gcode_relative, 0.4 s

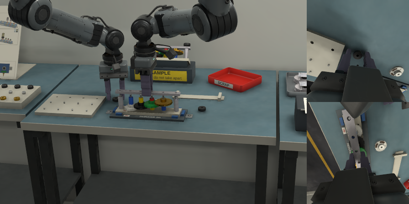R 353 -14 84, 0 0 -100, 100 0 0, 17. L 451 124 21, 0 0 -100, 23 -97 0, 37. Base. Camera -1122 -388 693, 89 22 -39, 22 -98 -4

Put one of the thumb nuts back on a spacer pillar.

T1 G91 G1 X0.0 Y0.3 Z-10.0 A0.0 B0.0 C0.0 S0.0
T2 G91 G1 X0.0 Y-0.1 Z-4.3
